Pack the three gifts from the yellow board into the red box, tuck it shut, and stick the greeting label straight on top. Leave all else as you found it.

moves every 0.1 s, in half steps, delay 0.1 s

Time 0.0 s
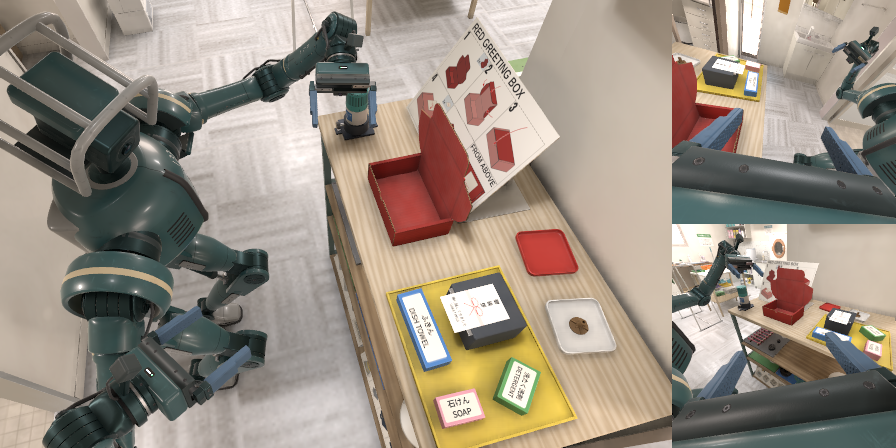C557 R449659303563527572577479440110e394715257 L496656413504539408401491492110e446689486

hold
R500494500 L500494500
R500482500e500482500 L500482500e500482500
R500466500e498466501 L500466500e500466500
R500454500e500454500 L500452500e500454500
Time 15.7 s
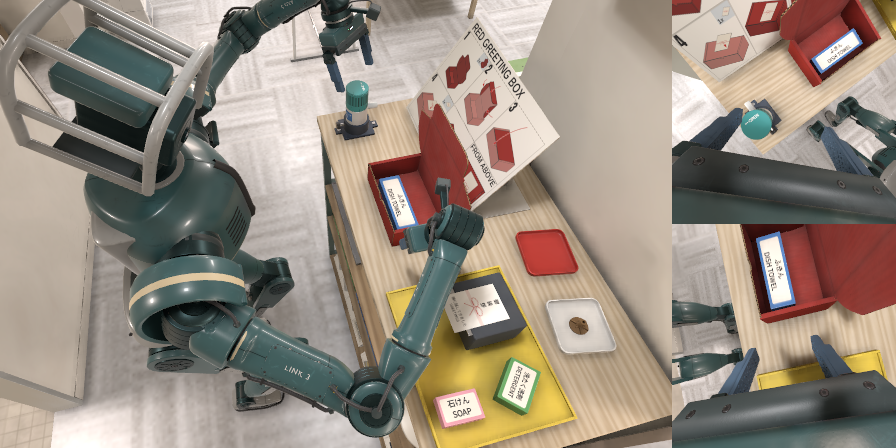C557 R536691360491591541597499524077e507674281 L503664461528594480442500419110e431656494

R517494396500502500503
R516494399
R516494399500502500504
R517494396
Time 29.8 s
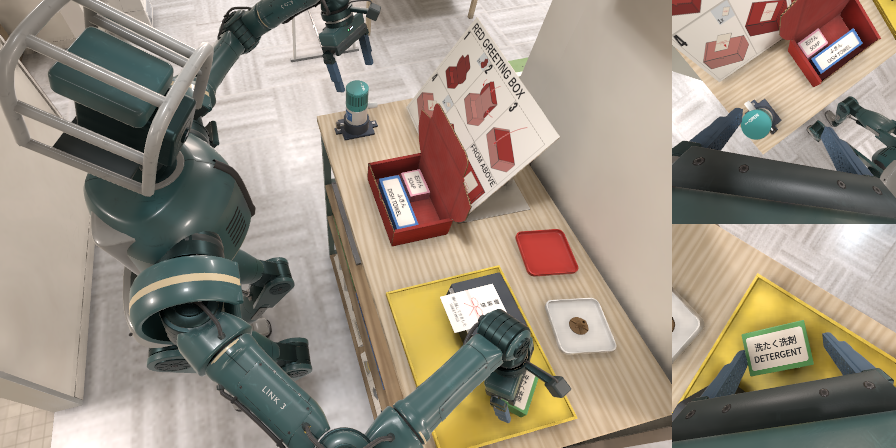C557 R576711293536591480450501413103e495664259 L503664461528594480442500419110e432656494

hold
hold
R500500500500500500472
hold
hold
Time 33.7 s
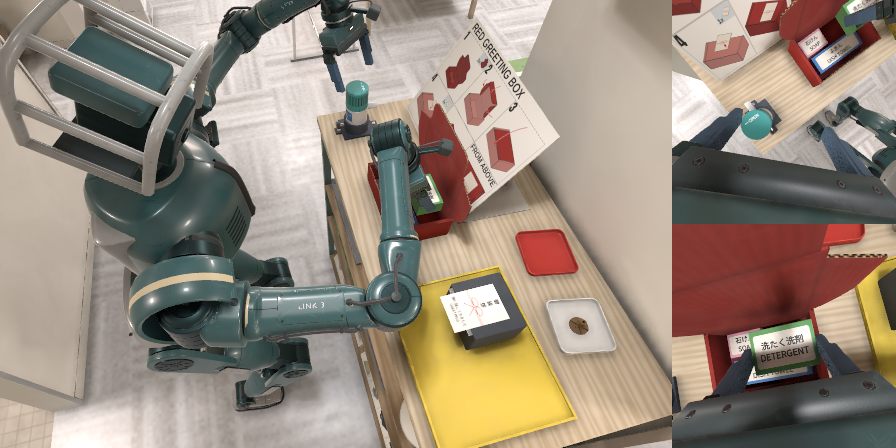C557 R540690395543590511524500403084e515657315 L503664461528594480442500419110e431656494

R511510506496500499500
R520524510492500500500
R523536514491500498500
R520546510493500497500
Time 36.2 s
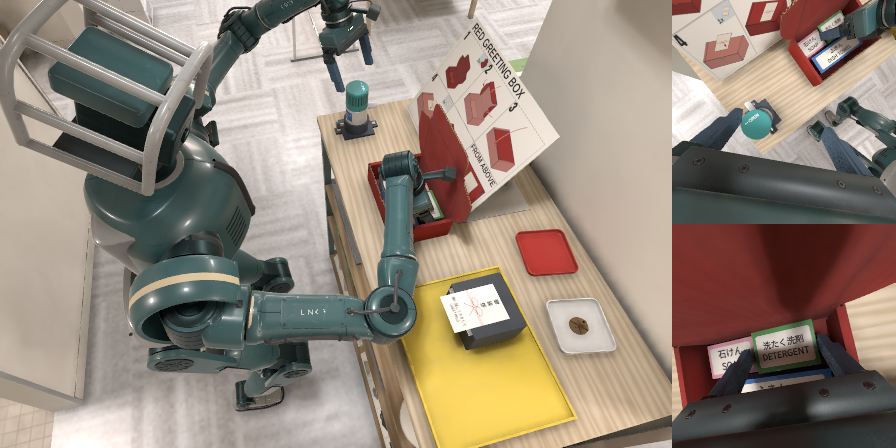C557 R545710399540589519524510404089e513669314 L503664461528594480442500419110e431656494

R489430498e506458501 L532466469507520505500e547452480
R484412493498496500497 L541458461507526505489e554444473
R485408477496484501500 L551470461507532505500e558446465
R486420460494472501500 L562490467509532506491e559450459
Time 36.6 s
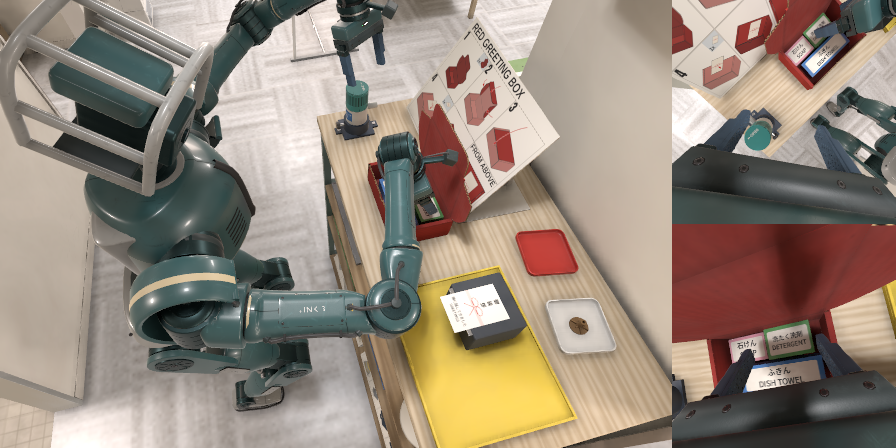C557 R542693397539590520529508405086e515659312 L512656453520596480427501432090e444645488

R489430449494466501500 L570508471509534506500e558458455
R491440447494464501496 L575520476509534504491e559470451
R491446447494462501500 L578534480509532504500
R491446445492462502497 L578540482511532506492
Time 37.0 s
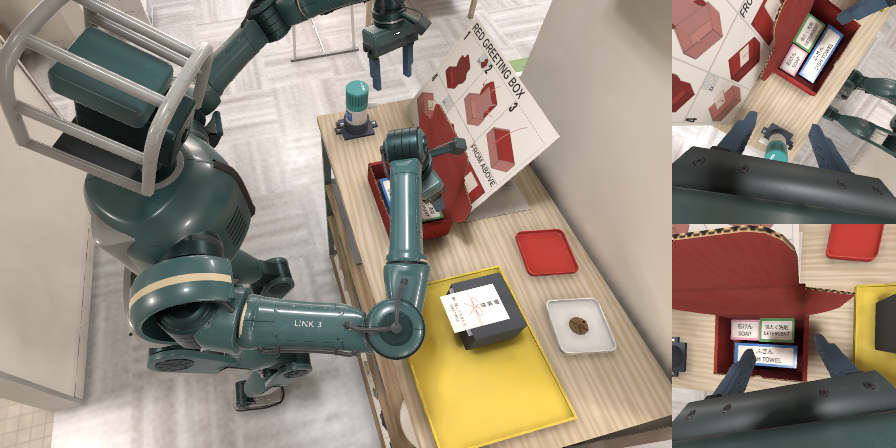C557 R540680387534591525550505414082e514654303 L526658448512598482414501450073e454639480

R493446444492464502500 L574542485509532506500
R493446444494464501500 L569538488509530504497
R491446445494462501500 L553532491507522503500
R491446445492462502495 L535522493504514501500
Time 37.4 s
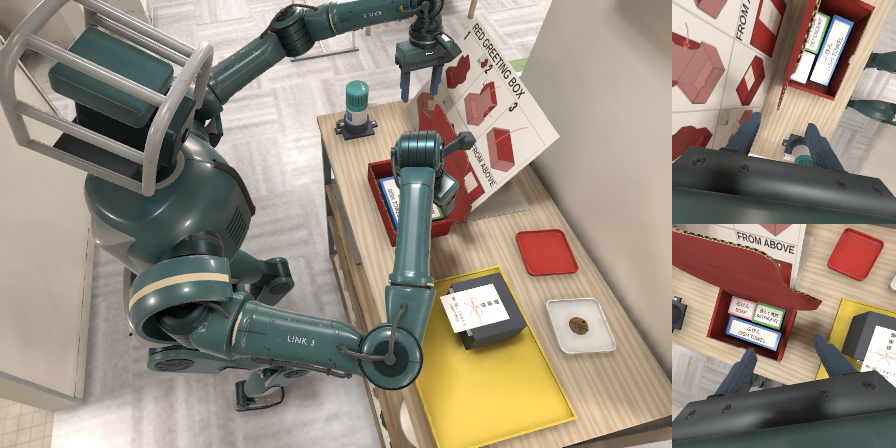C557 R539669375525592529572502431079e513650292 L541667444504599487404500471062e468638466

R493450446492464502500 L518512496
R496454452492464502500
R504464462492464502500
R511474473492462502496e495478495
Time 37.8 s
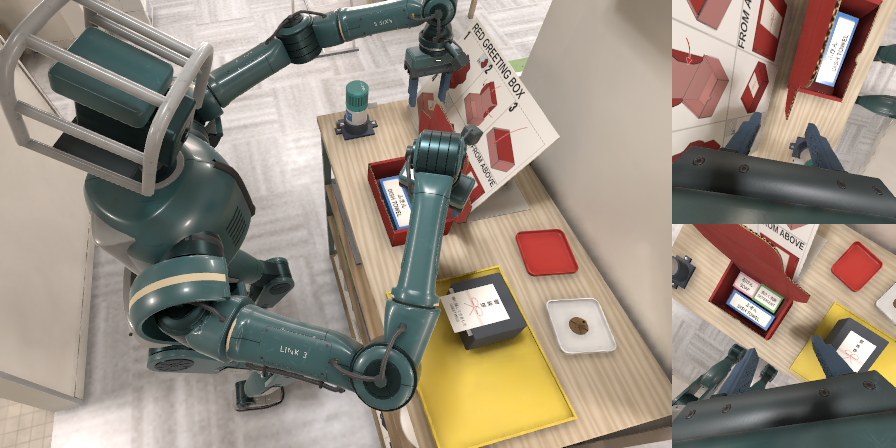C557 R537658364516594529588499453074e510646286 L545669443503599488403500475062e472638460

R520488488494462501500e496476501
R528498498494464499497e504486518
R537512511494464499500
R546524523492462502500
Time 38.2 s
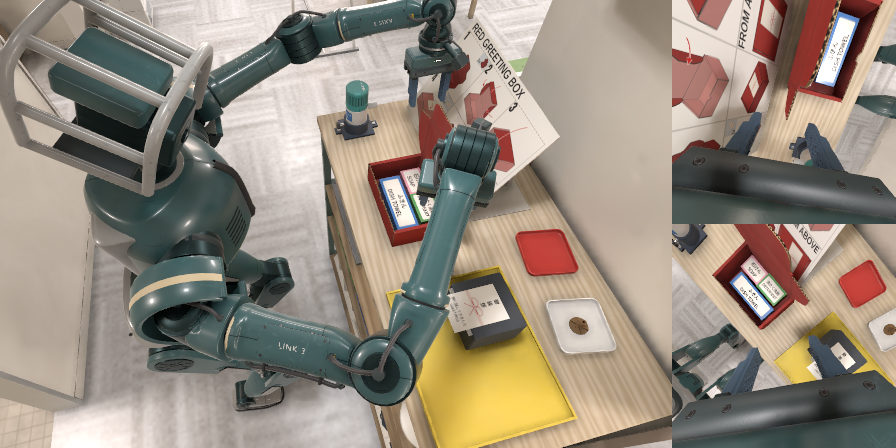C557 R543657362506596528599498483067e511642289 L545669443503599488403500474062e472638460

R552532532492464502500
R554536536494464499496
R552538536494464499500
R550534533494468499500
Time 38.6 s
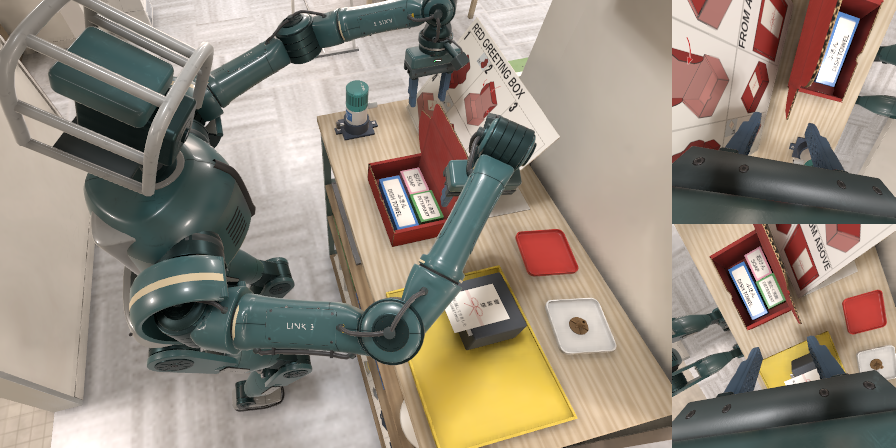C557 R554664370498597523599500511063e513643303 L545669443503599488403500474062e472638460

R540526526496476499500
R528516517498484498500
R514508507500492498500
hold
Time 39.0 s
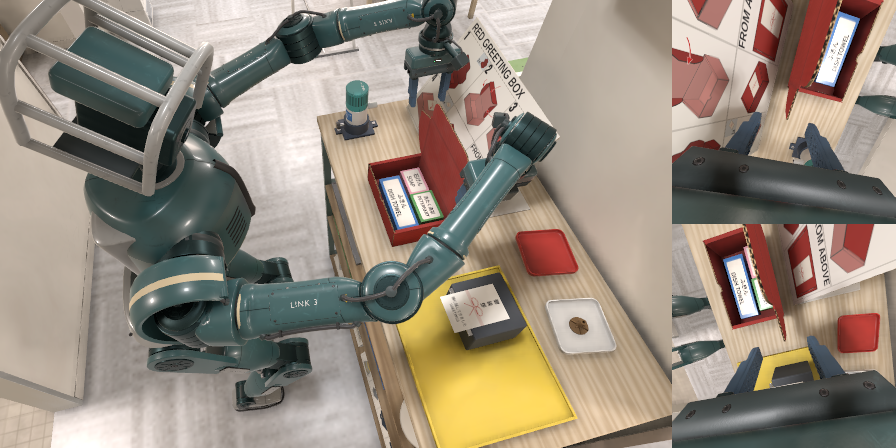C557 R560668374494598520597501524063e514642312 L545669443503599488403500474062e472638460

R500502502500500498500
hold
R500502500500500500487 L500500500500502500489
R498508500 L499506494
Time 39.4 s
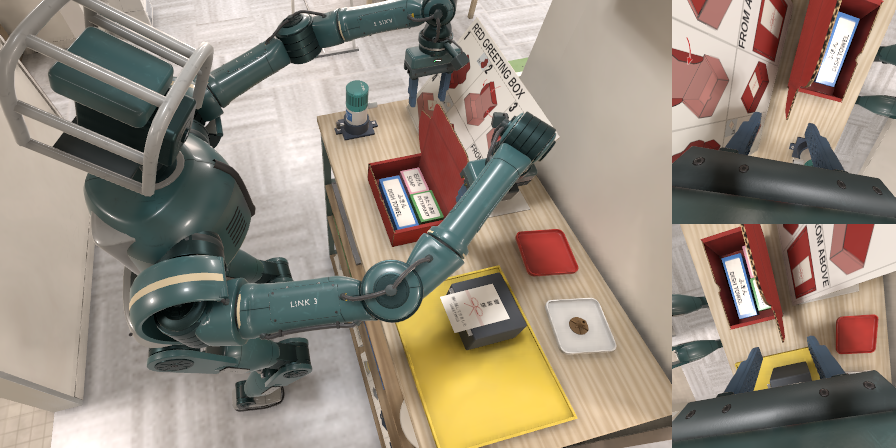C557 R560668374495598520597500524063e513642313 L545669443503599488403500474061e472638460

R496516503500498500476 L496514489500502500480
R496524503 L495520485
R496526503500500500482 L495522485500500500484
R496530503 L497528486500500500500
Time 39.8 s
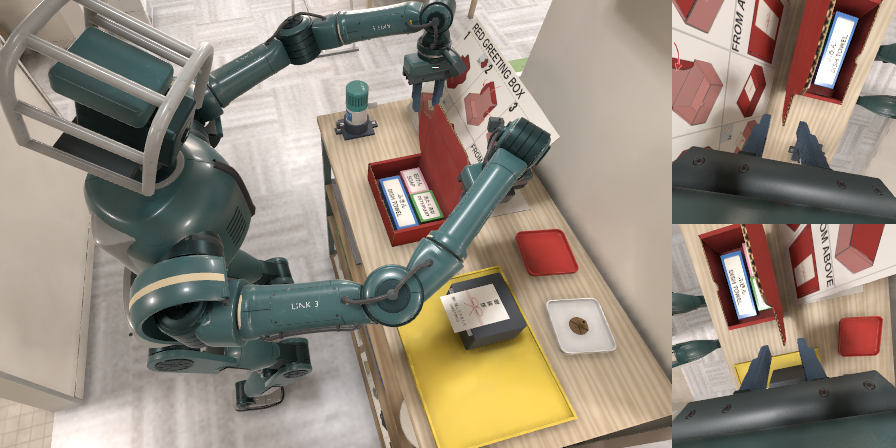C557 R560672374495598520597500525033e514644312 L544672441503599488403500476033e472640461

R497532505500500500489 L498532492500502500490
R499530506 L501532496
R499526506 L501526496
R498516502 L500516498
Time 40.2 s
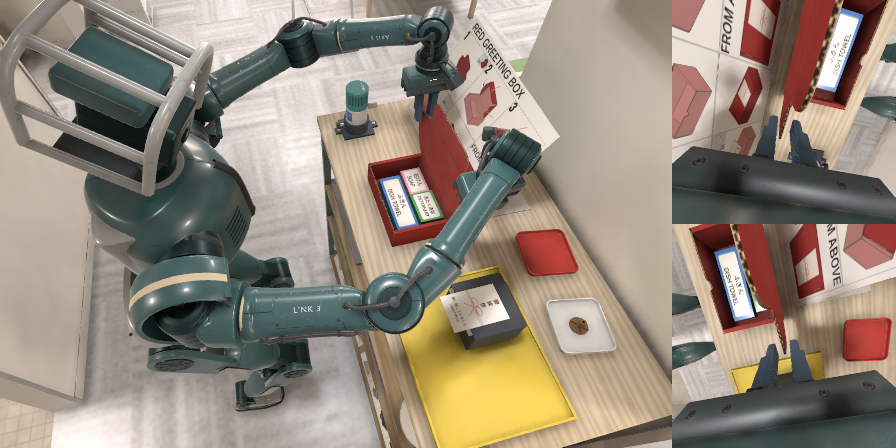C557 R559678376495598520597500525018e514648310 L544678439503599488403500476018e472643463

hold
hold
R500500502500500500482 L500500500500500500482
hold
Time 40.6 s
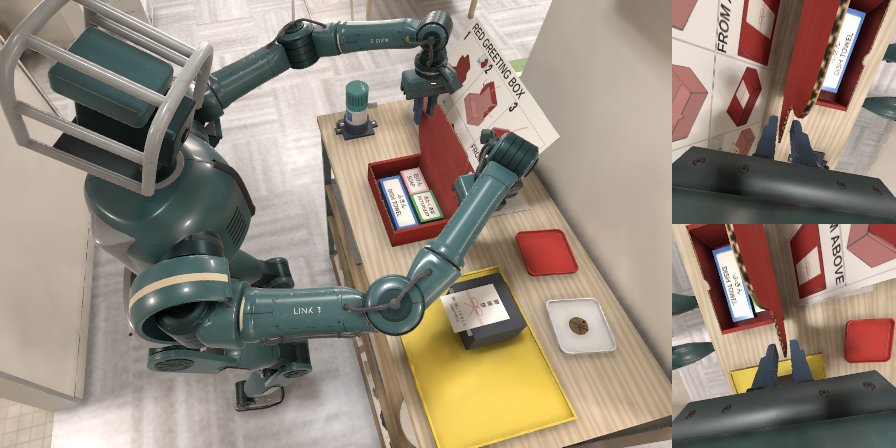C557 R559680376495598520597500525014e514649310 L544680439503599488403500476018e471645463

hold
hold
hold
hold
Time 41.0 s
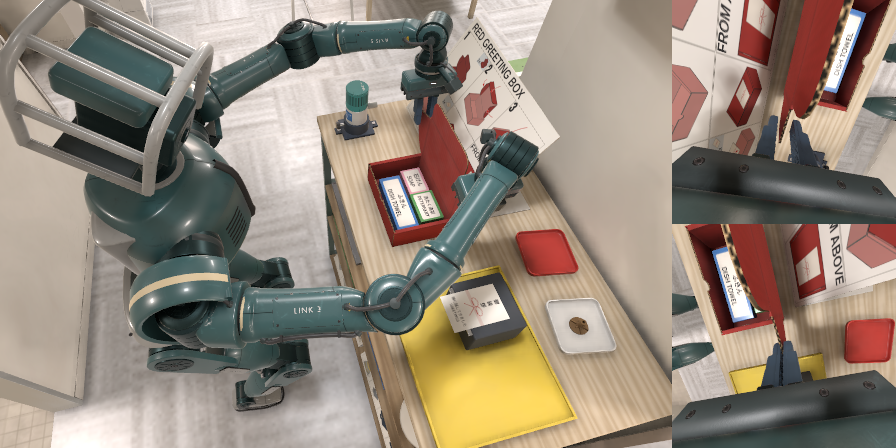C557 R559680376495598520597500525002e514649310 L544680439503599488403500476014e471645463

hold
hold
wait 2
R498500498500506500500 L498500498500494500500
R494500499500514500500 L496500499500486500500
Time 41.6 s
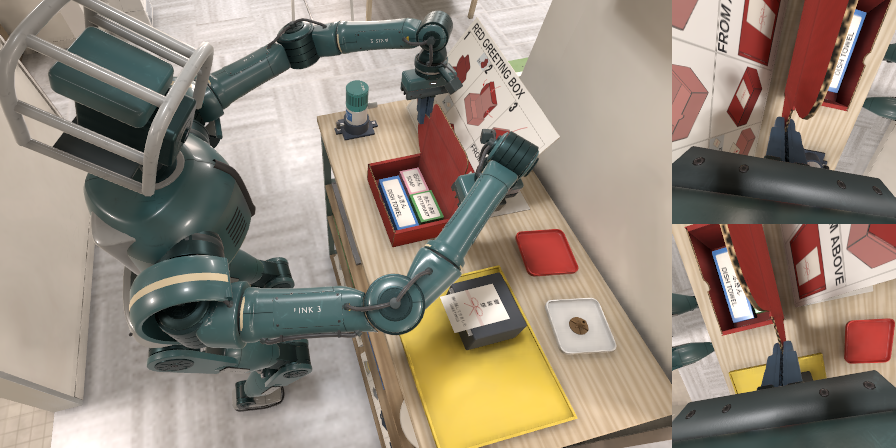C557 R559680376495598520597500525002e514649310 L544680439503599488403500476002e471645463

R491500498500524500500 L493500497500476500500
R487500499500530500500 L491500496500470500500
R485500499500534500500 L491500494500466500500
R485500499500536502500 L491500494498464500500
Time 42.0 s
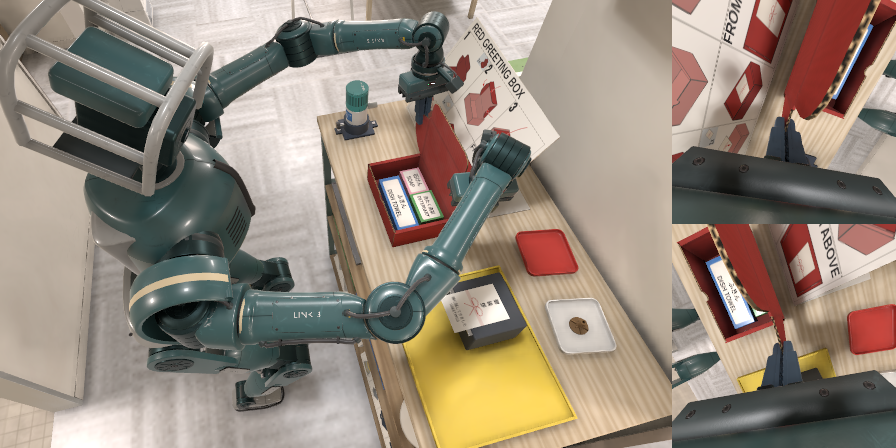C557 R557680375500598521600499506002e514650305 L542680439506599489409501458002e469645466

R486500501500536502500 L491500494498462500500
R486500503500538502500 L491500494498462500500
R486500503500538502500 L492500491498462500500
R485500505500538502500 L492500491500462500500
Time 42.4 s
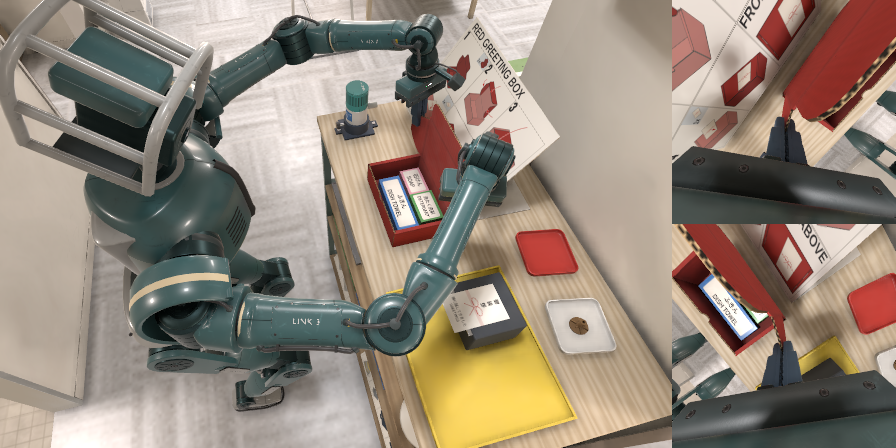C557 R554680376505598521598499478002e514650302 L540679437508599491424500435002e468645469

R487500505500536502500 L492500491500464500500
R487500507500536502500 L494500491500464500500
R487498507500538502500 L494500491500462500500
R488500509500538502500 L496500489500462500500
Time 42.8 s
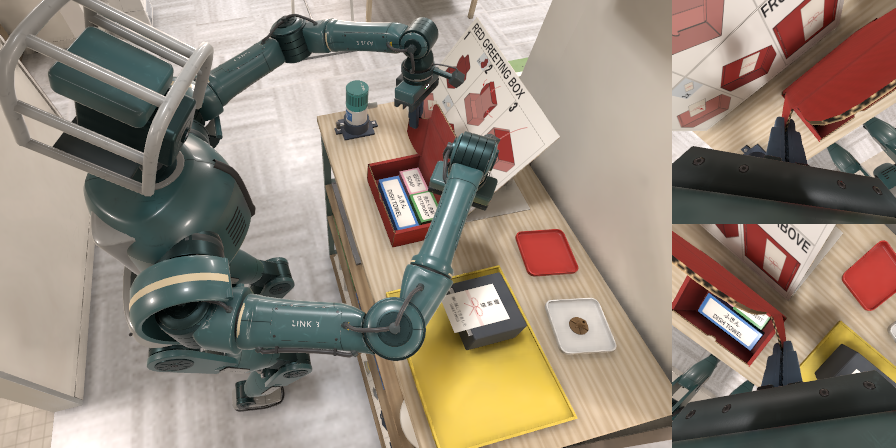C557 R552680377510598519590499456002e514650302 L539679436510599493442500419002e467645469

R488500509500536502500 L496500489500464500500
R488500511500536502500 L496500489500464498500
R486500511500536500500 L496500489499462496500
R486500511502536498500 L495500487501462496500
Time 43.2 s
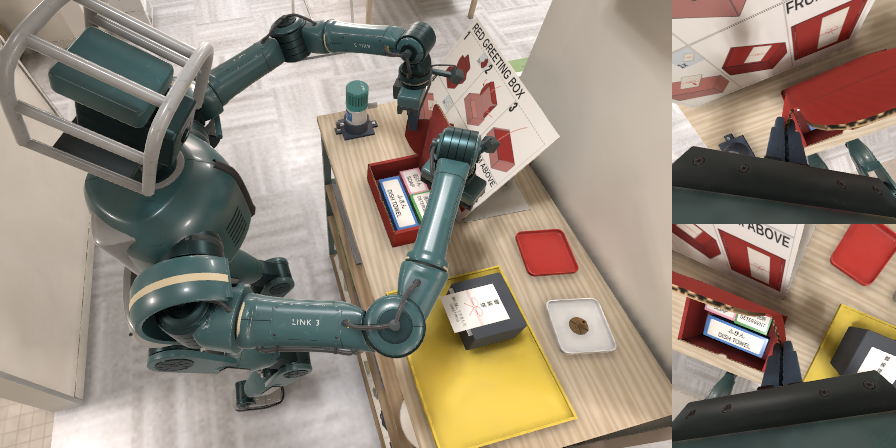C557 R549680378515598516574499433002e514649302 L538679434512599496467500406002e467644470

R484502512504536497500 L493502487501464494500
R484502512503536495500 L493502487500466490500
R482504512505534493500 L491504488500466488500
R482506510506532491500 L491504486501466484500
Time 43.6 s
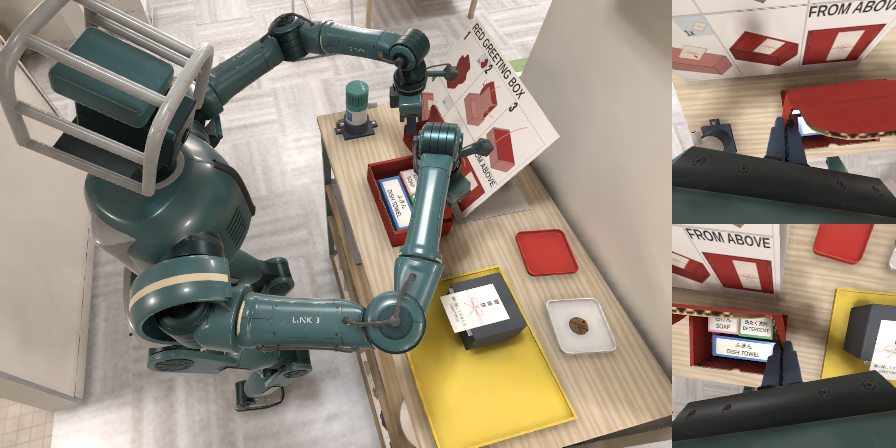C557 R546680381524596512550498413002e514649303 L536680431517599501497501400002e465644471

R479510508509530486500 L487506484502470479500
R477512507510528481500 L485510487501472475500
R477516505510522478500 L483512487502478471500e475500526
R476518503511518473500 L481516488504482469500
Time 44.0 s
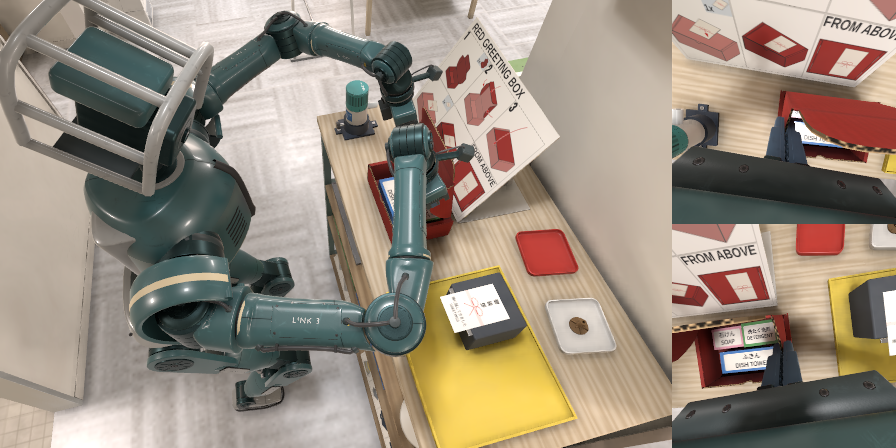C557 R542682382540591511529499404002e514650302 L533682428531595507520501402002e461645475

R475522499510510471500 L478518490505490466500
R475526499510504469500 L478522492507496464500
R477528497510502467500 L478524492507498464500
R479528496508500468500 L478524492507500464500
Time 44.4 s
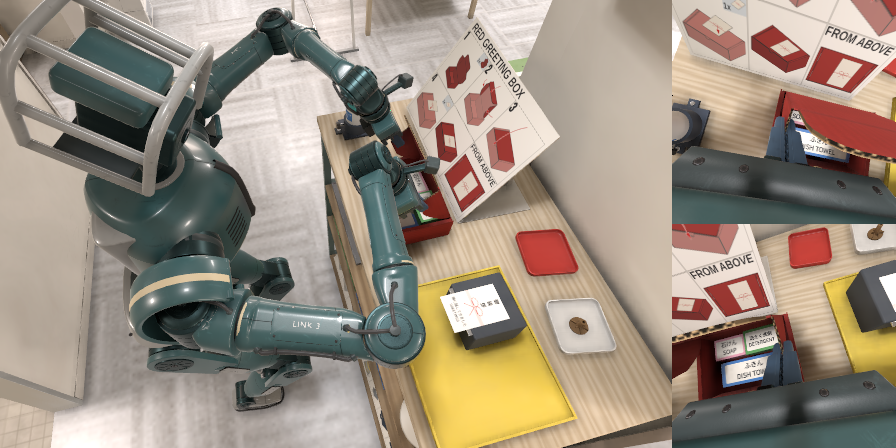C557 R538686382559579514522501402002e514653299 L529685427551585513527499404002e457647480

R481530496508498468500 L480526494509502465500
R483532497508498468500 L482528493509502465500
R485532497506500468500 L484528493507502466500
R487530499506500472500e501508514 L487526495506502470500
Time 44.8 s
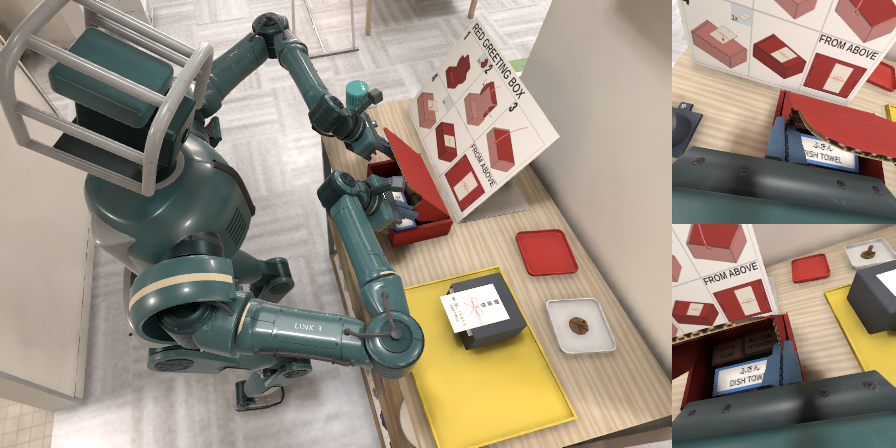C557 R534692381578560519522503402002e514658298 L525690426571567519527498404002e453652483

R492524500504498479500e502496510 L491520496505502476500
R496518501501498487500e502492510 L495514495503502485500
R498510500e501494506
hold
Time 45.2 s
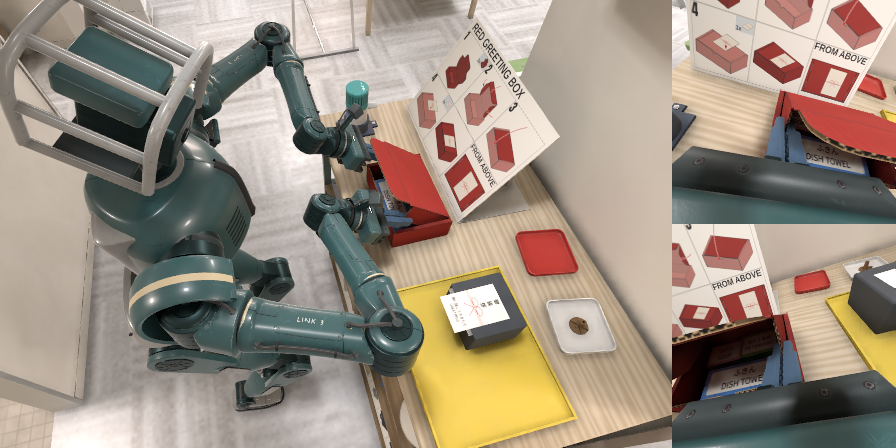C557 R532697380587544522523503403002e514659300 L523694425582552522527497404002e453658484

L499502496500502500500
hold
hold
L502502498500504500512
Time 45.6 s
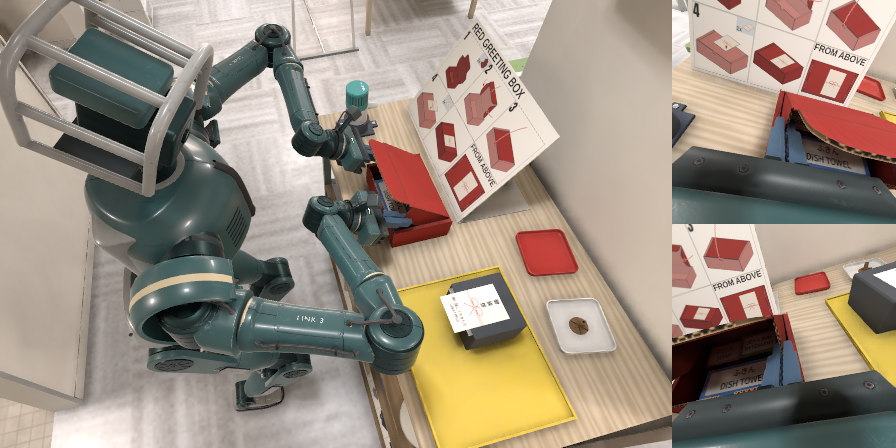C557 R532697380588543522522504403002e514659300 L523695425583551522527497404002e453659484

hold
hold
hold
R500504500498500500500 L498498500
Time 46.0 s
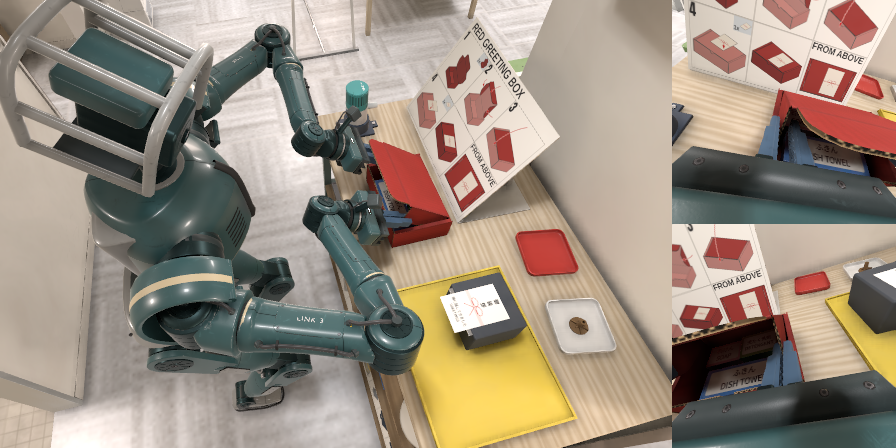C557 R532697380588543522523504403002e514659300 L523695425583551521526497403014e452659484

L485490497e500486500
L471480496e496480503
L457470501499500504500e486482511
Re502500500 L451464510498500509500e475478517
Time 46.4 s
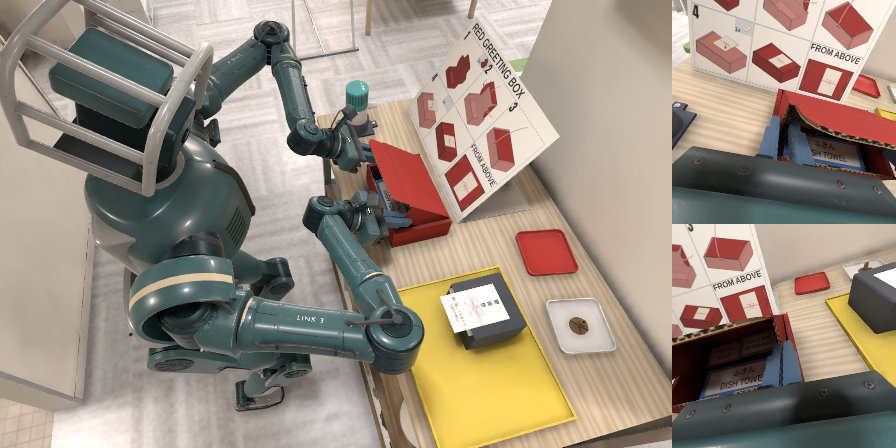C557 R532697380588543522523503403002e514659301 L519692424583552520526497403014e451656485

L460454523498500519500
L476446530496500527500
L488436521493500534500
L493430504493500536500
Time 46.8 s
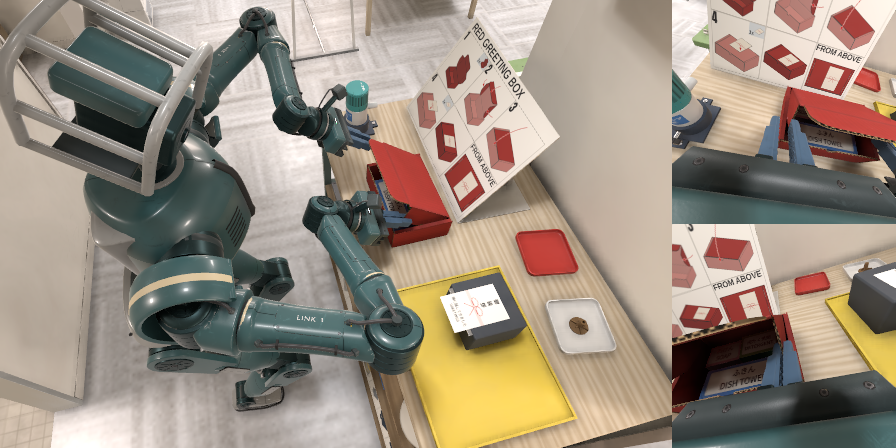C557 R532697380588543522523503403002e514659301 L511682429574564519526498403014e444647489

L498432482493502536500
L503440465493502536500
L513466436494500530500e564456446
L522492412495500524500e577464429
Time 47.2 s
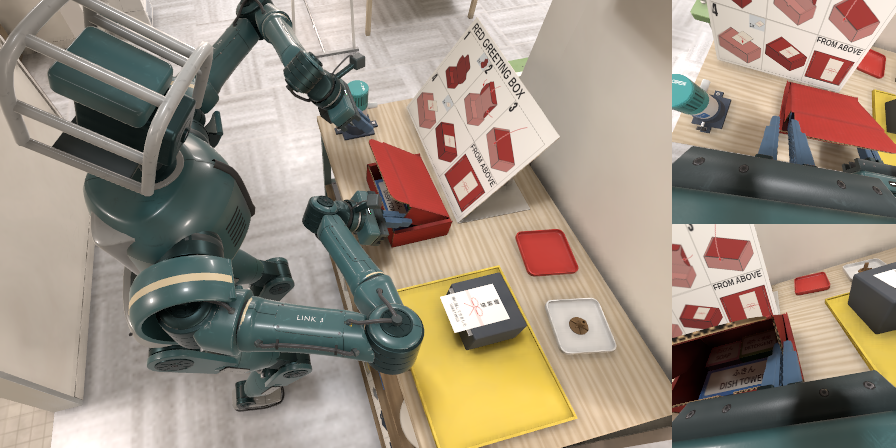C557 R532697380588543522523503403002e514659301 L510669425557581514525500403014e449639484

L525504403496500519500
L524506409497500515500
L518504431498502511500
L511504455497502507500
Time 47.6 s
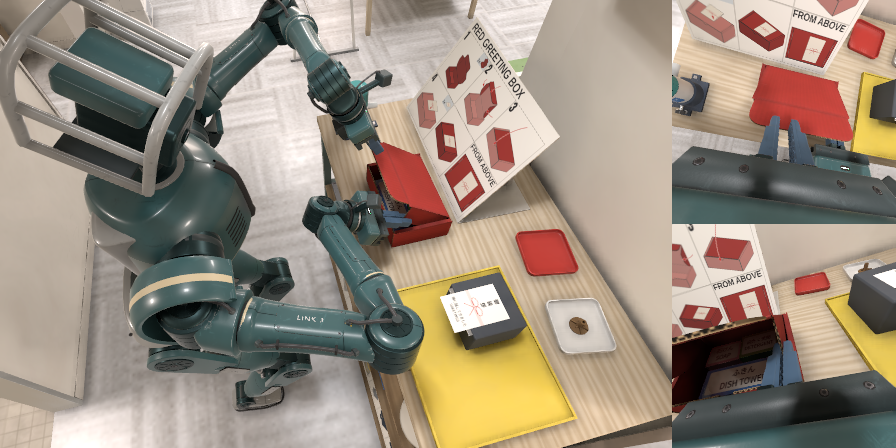C557 R532697380588543522523503403002e514659301 L515668405544589511524500403014e465633468

L506502478
hold
L500500500500500500500
L500500502
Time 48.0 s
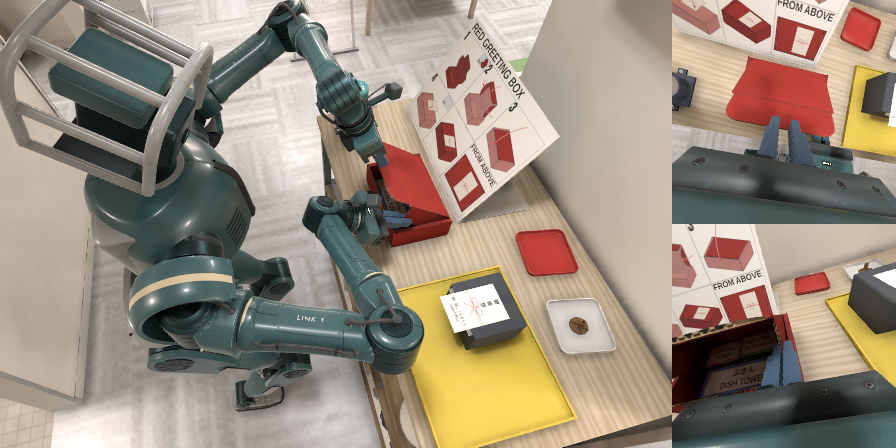C557 R532697380588543522523503403002e514659301 L517669399541591510524500403014e468633463

L502502502
L504512501500498500500
L502524500
L495530497501500494500
L489534496501500487500
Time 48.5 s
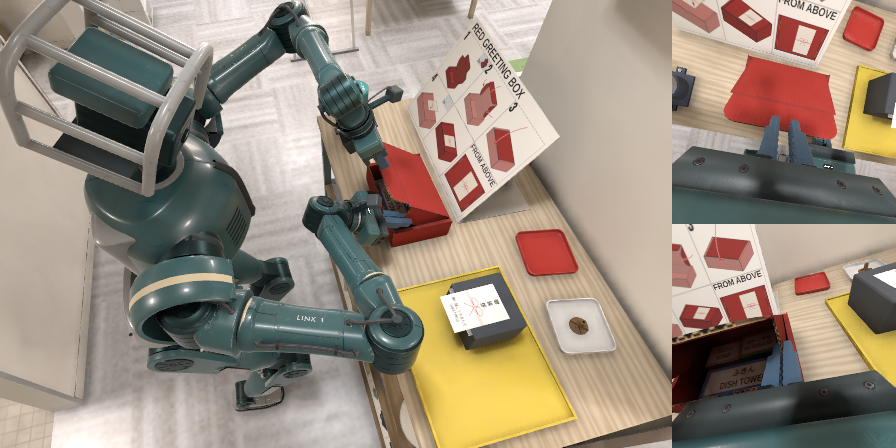C557 R532697380588543522523503403002e514659301 L517672399541590511524500403014e469635463

L485538497505500485500
L483538497505500483500
L487542497504500481500
L491544498505500483500
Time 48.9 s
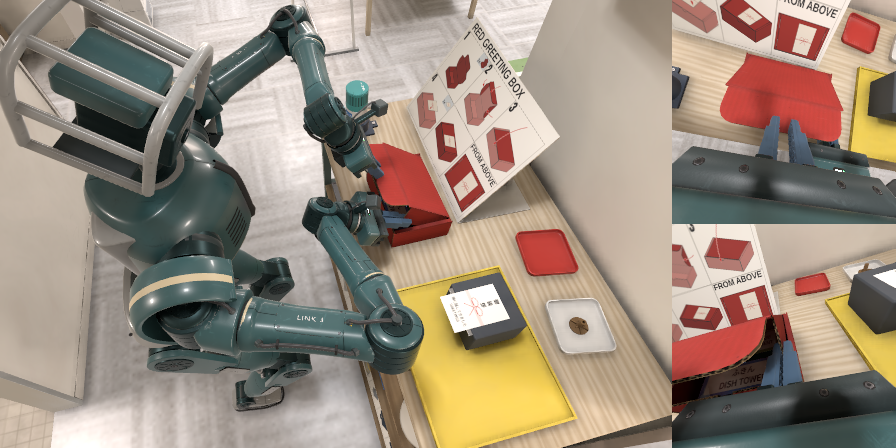C557 R532697380588542522523503403002e514659301 L515678399551585513525500403014e469637464

L496538499505500487500
L498528500504500489500
L498516500
R500502502 L500508500
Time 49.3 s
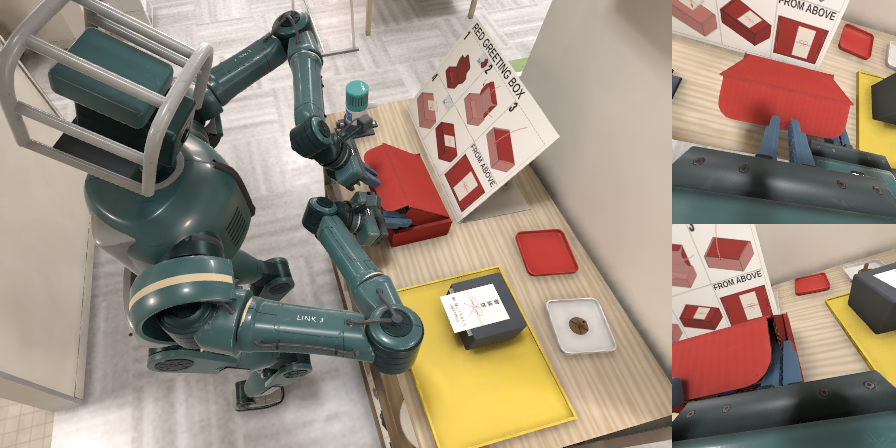C557 R532697380588542522523503403002e514659301 L514685398561577516525500403014e470640464

hold
hold
R500502502499500504512
hold
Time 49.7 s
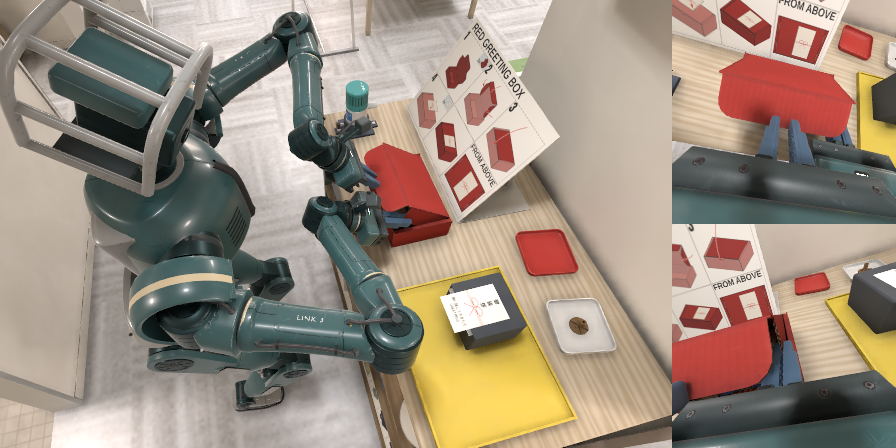C557 R532697380588543522523503403005e514659301 L514685398562577516525500403014e470640464

hold
hold
R498498498
R485498495e501486506
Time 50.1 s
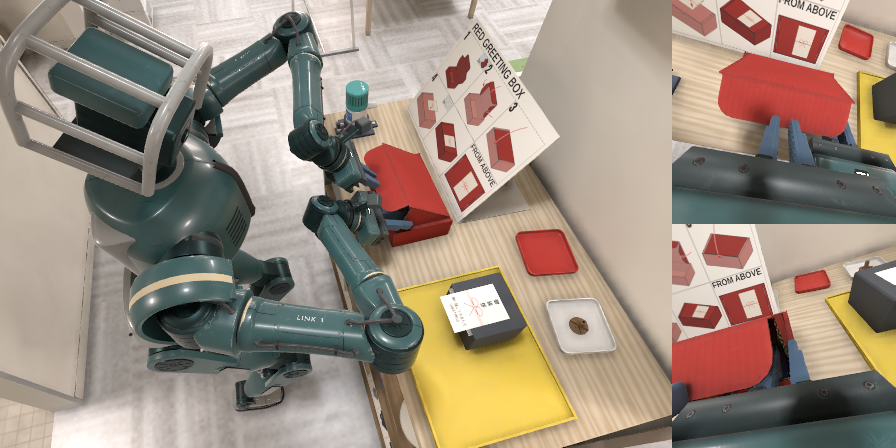C557 R532697381587544522523503403014e514659301 L514685398562577516525500403014e470640464

R469498490500498500500e500472510
R466496474499496506500e499452486
R475490458500492512504e490452453
R497484456500486518500e480458414
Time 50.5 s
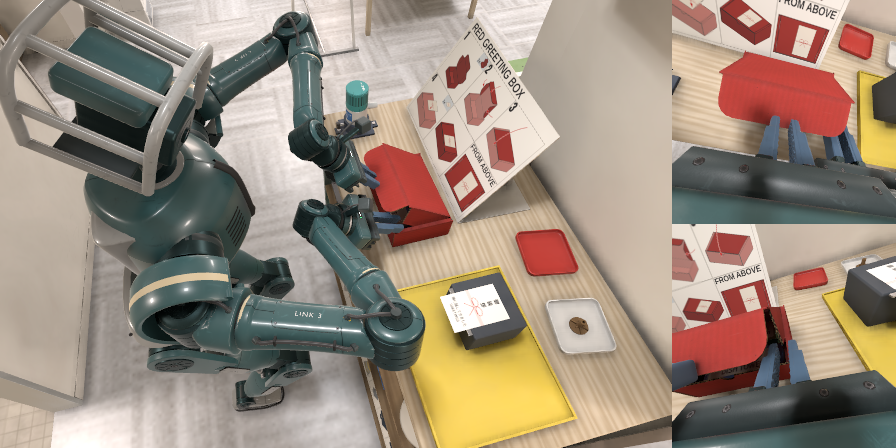C557 R526696375585547525526504403017e514650297 L514685398561577516525500403014e470640464

R519478463499482525507e468464396
R535470481501480526500e463470401
R540468496502478528507e464470424
R542466504502478528500e470474443
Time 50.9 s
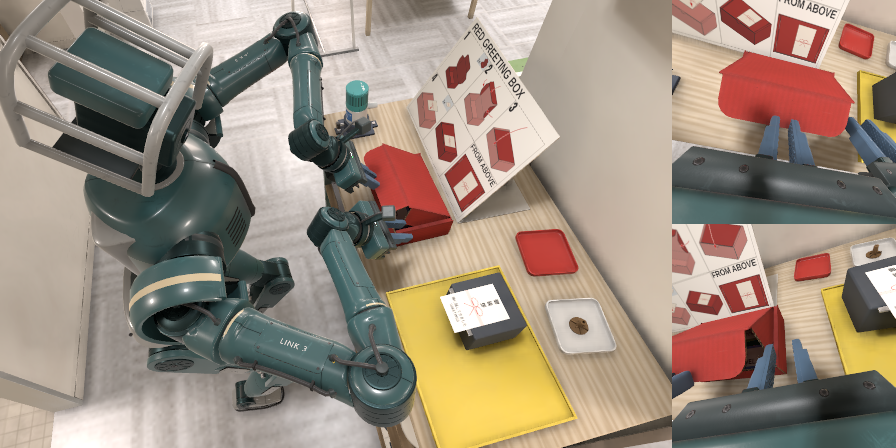C557 R530691370572560534537509407029e508645281 L514686398561577516525500403014e470640464

R540466506502478528508
R539468510502478528500
R539474519502478528512
R534484538502478528500
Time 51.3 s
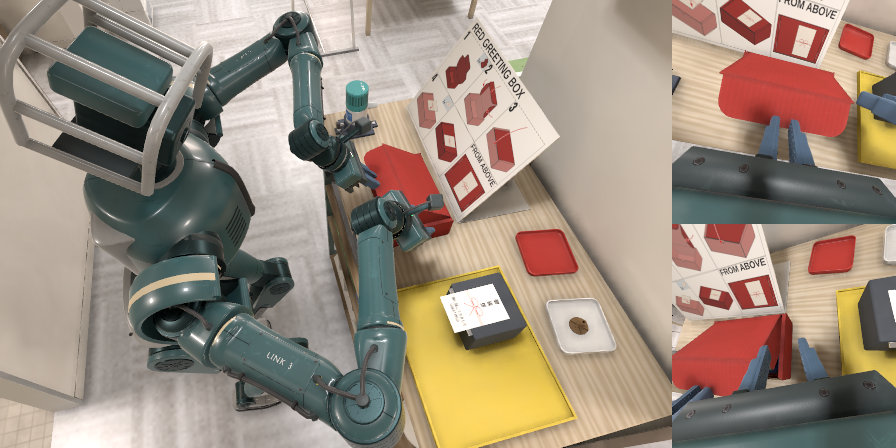C557 R539684372552573545548518414044e503640272 L514685398561577516525500403014e470640464

R530494557501478526518
R524506575499478527500
R520516588499480527521
R518522594501480524500
